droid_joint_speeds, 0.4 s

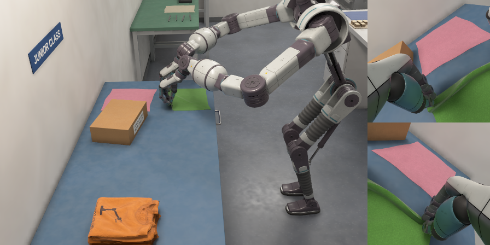R joints 93 36 -82 88 41 -60 57, 857 -106 820, 0 0 -100, 100 9 0, 0, tips 21 46 153, 30 63 155, 6 61 154. L joints 87 37 -70 94 38 -70 55, 838 127 859, -1 0 -100, -100 2 1, 0, tips 20 -53 153, 31 -62 155, 6 -64 154. Torso joints 455. Base. Camera 682 2127 1892, 4 -86 -51, -100 -2 -4

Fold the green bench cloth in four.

[0.01, 0.01, 0.01, 0.02, 0.01, -0.02, 0.00, 1.00, 0.001, 0.007, -0.004, 0.000, -0.005, -0.003, 0.000, -0.003, -0.002, 0.00, 0.00, 0.00, 0.01, 0.00, 0.00, 0.00, 1.00, 0.000, 0.000, 0.000, 0.000, 0.000, 0.000, 0.000, 0.000, 0.000, 0.000, 0.000, 0.000, 0.000]
